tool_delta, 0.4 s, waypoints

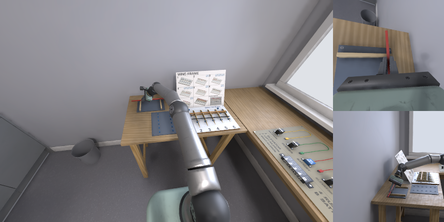R -215 615 794, -63 74 25, -11 -40 91, 7. Base. Camera 1501, 0 69 72, 100 0 0

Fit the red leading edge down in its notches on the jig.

R503500496500500500493
